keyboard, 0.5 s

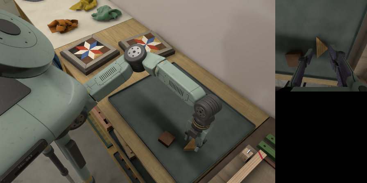R 232 818 422, 0 100 0, 71 0 -70, 47. Base. Camera 882, 0 76 65, 100 1 0

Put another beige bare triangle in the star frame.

> d2 f14
